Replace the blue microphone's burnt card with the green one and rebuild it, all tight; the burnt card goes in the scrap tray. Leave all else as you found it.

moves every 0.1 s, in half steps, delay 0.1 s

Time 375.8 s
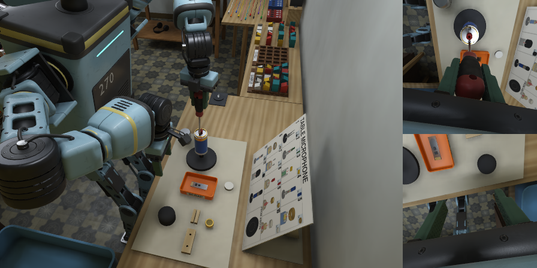C545 R470660382500600500478500402075e431586318 L498643430499600500592500460031e480545492

hold
L500506500500546500500
L502506498500592498500
L502506498500608500500
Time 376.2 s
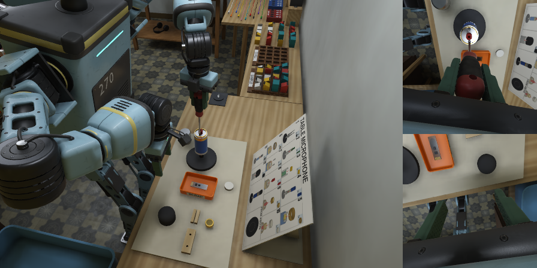C545 R470660382500600500478500402075e431586318 L498643430500600500585500448031e482546492

L502506498498610500500
L502506498498612500500
L502504498498612498500
L502504498498610498500
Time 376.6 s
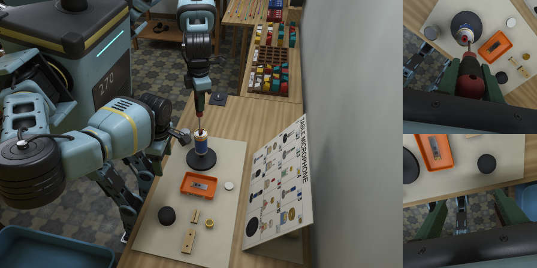C545 R470660382500600500478500402075e431586318 L498644429499600500519501402031e489554497

L502504498498610498500
L502504498498610498500
L502504498498610498500e518528510
L502504498498610498500
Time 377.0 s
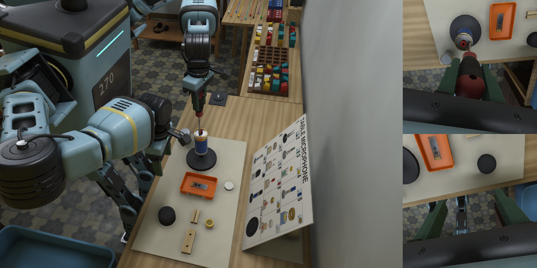C545 R470660382500600500478500402075e431586318 L498644429499600500440500420031e494561501

L502504498498612498500
L502504498498612498500
L502504500498610498500e510522508
L502504500498610498500
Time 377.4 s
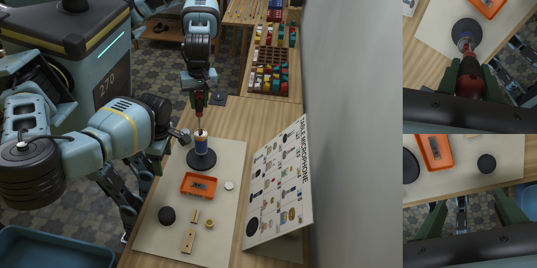C545 R470660382500600500478500402075e431587318 L497644429499600501400499501031e498568503

L502504500498610496500
L502502500498610496500
L502502502498610498500
L504502502498612498500e506518508
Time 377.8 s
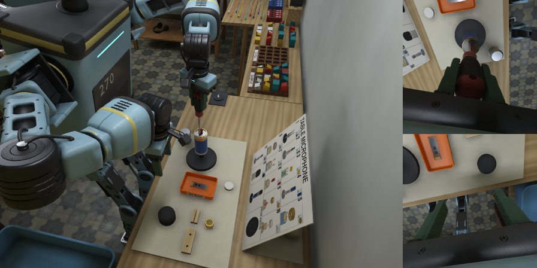C545 R470660382500600500478500402075e431587318 L497644429499600501426499567031e499572504

L504502502498612498500
L502502500498610496500
L504502500498610496500
L504494502500610496500e504510506
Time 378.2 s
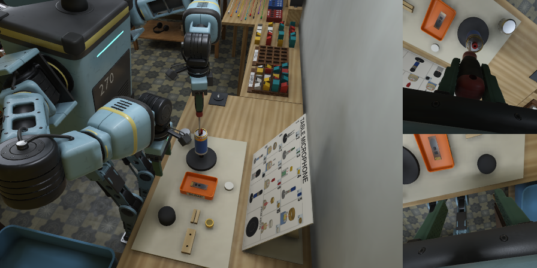C545 R470660382500600500478500402075e431586318 L496644429499600500511500599031e501578506

L506488502500594498500
L504488500498516498500
L498496498498434500500
L498500498500398500500e494478494
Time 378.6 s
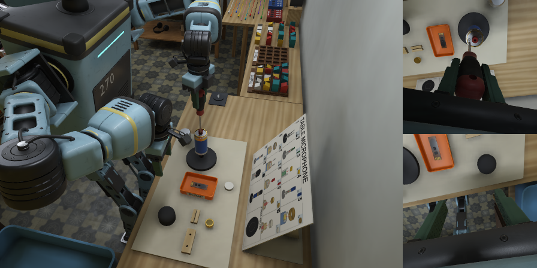C545 R470660382500600500478500402075e431586318 L497642430499600500551501586031e501578507

L498500496500392502500
L498498496500392502500
L500500498500392500500e492478496
L500500498500390500500
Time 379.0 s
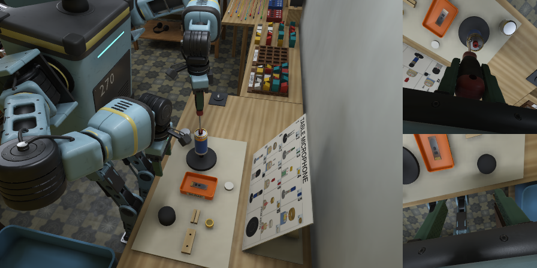C545 R470660382500600500478500402075e431587318 L497642429500600500464500593031e500573505

L500500498498390502500e490474494
L502500498498392502500
L502500500500392500500
L500500500500390500500
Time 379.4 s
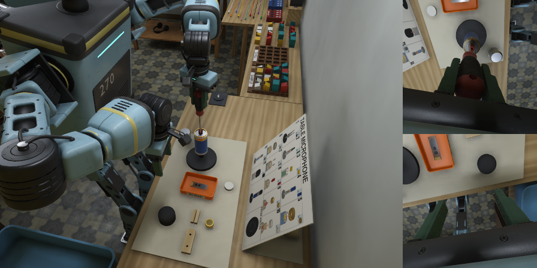C545 R470660382500600500478500402075e431587318 L497642429500600500407500537031e498568504

L500500500500390500500e486472490
L502500498500392502500
L502498500500392502500
L502500502500390500500e482468490
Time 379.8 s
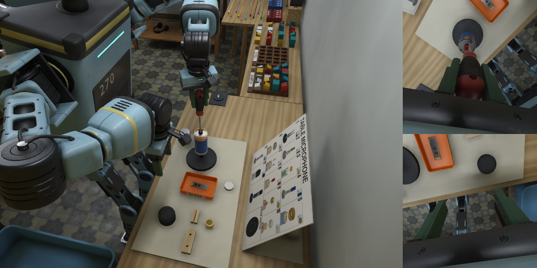C545 R470660382500600500478500402075e431587318 L498642429499600500410499456031e495563502

L502498500500390500500
L500500502500392500500
L500500502500392500500e478468486
L500500502500390500500
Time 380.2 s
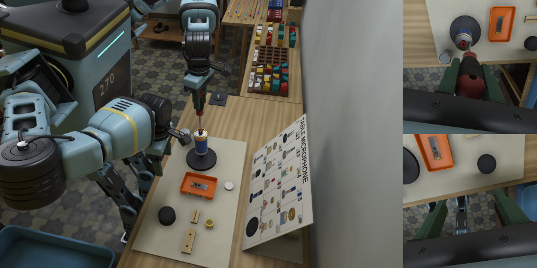C545 R470660382500600500478500402075e431587318 L498642429500600500463500407031e492557500

L498500502500390502500
L498500502500392502500
L498500502500392500500e468466476
L496508502500392500500
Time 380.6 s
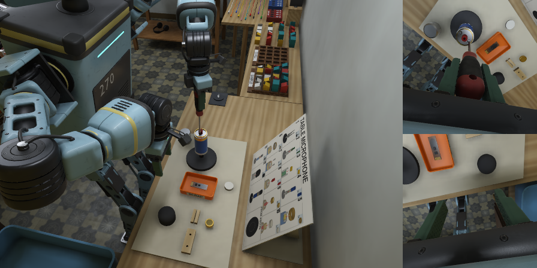C545 R470660382500600500478500402075e431587318 L498642429500600500544500410031e486551497

L498514502500398500500
L500508500500436502500
L500508500
L500506500500498500500
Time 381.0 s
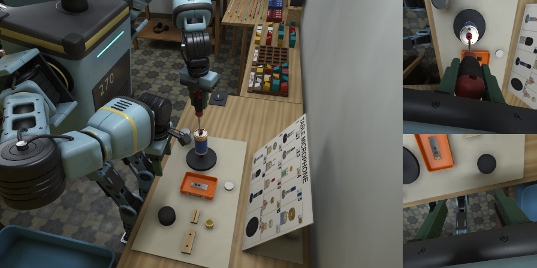C545 R470660382500600500478500402075e431586318 L498644430500600500591500459031e480545491

hold
hold
L502506498500548500500
L502506498500594500500
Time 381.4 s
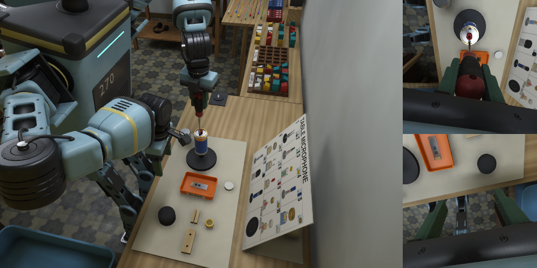C545 R470660382500600500478500402075e431587318 L498644430500600500592500461031e480545491

L504506498500610500500
L504504498498612500500
L504504498498612500500
L504504498498612498500
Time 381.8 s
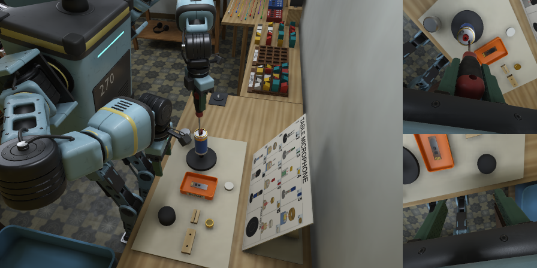C545 R470660382500600500478500402075e431587318 L498644429499600501530501405031e489554497

L502504498498612498500e524532516
L504504498498612498500
L504504498498612498500
L504504498498612498500e518530514
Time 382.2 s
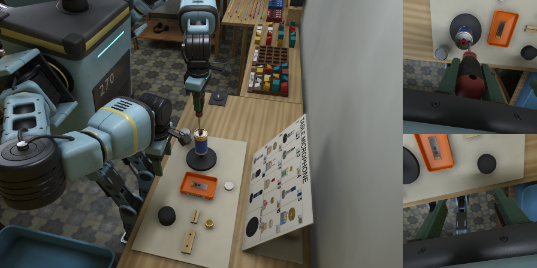C545 R470660382500600500478500402075e431587318 L498644429499600501449500414031e493561500

L502504498498612498500
L502504498498612498500
L502502500498612498500
L502502500498612498500e514526514
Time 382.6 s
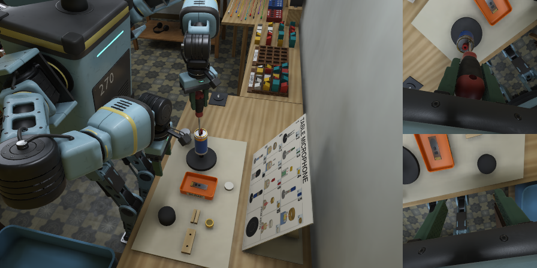C545 R470660382500600500478500402075e431586318 L497644429499600501402499479031e497567502

L504502500498612498500
L504502500498612498500
L504502500498612498500e510522510
L504502502498612498500
